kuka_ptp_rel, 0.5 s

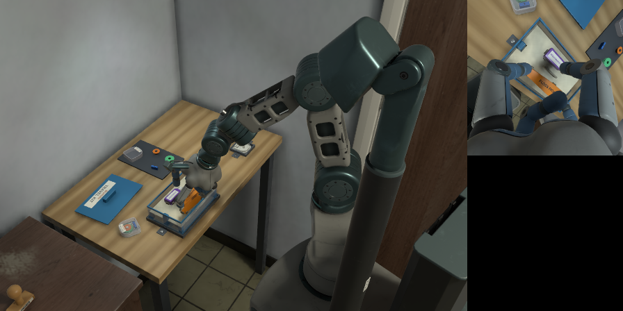R joints 51 -86 9 129 9 21 107, 509 56 862, 37 9 -93, 24 -97 0, 77, tips 0 -47 157, 49 0 157, 0 49 158, 24 0 99. Torso joints 529. Base. Camera -260 649 1827, 54 -54 -65, -70 -71 0

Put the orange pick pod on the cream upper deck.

PTP_REL {A1 -0.21, A2 0.21, A3 3.17, A4 1.27, A5 -0.21, A6 -4.40, A7 0.69}
GRIP(62.9)
